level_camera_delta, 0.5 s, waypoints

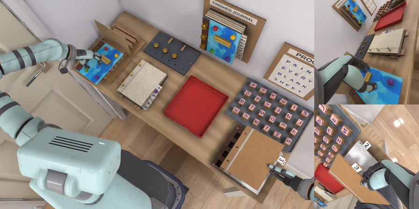R 289 925 107, -78 8 62, 5 100 -7, 0, tips 12 34 104, 19 44 105, 5 44 105. L -402 910 563, 0 100 0, -92 0 -39, 38, tips 12 -14 104, 20 -65 106, 5 -65 105. Base. Camera 1029, -12 92 36, 99 12 0

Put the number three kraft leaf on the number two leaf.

R537551474494500491500t501512496i499495498m500494498 L500500501500500500501t500500500i500500500m500500500 B500500500
